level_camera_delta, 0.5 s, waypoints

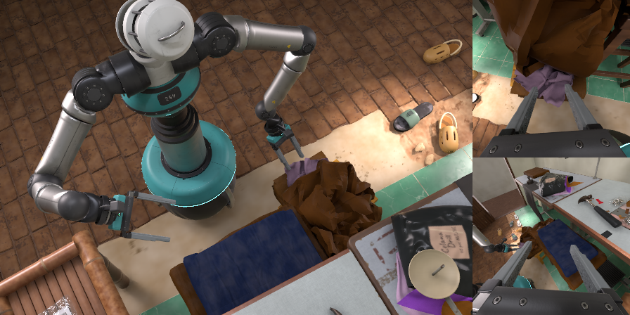R -250 1213 415, 83 55 2, -14 24 -96, 80. L 93 1677 784, 42 79 -45, -72 -1 -69, 56. Camera 2144, -6 90 43, 100 7 0

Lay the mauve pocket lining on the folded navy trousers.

R500500500 L525558478500499500500
